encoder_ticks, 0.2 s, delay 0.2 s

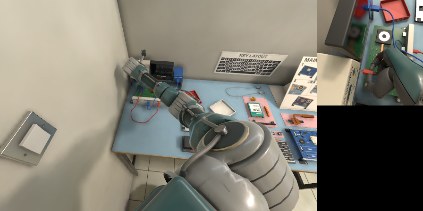R joints 37 28 -21 62 9 -91 165, 628 -413 83, 62 -17 -77, -73 -50 -47, 1, tips 17 34 106, 18 56 109, 7 44 65, -10 42 58, -21 41 53. Torso joints 809. Base. Head -42 55. Camera 107 -53 719, 42 -38 -82, -67 -74 0
2469,2371,1805,2758,2147,1014,3921,1,17,34,106,18,56,109,7,44,65,-10,42,58,-21,41,53,809,0,0,2048,1567,2674

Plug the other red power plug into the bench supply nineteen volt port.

2466,2374,1799,2762,2139,1022,3921,0,17,37,105,19,52,106,7,44,66,-10,42,59,-21,41,53,809,0,0,2048,1567,2674
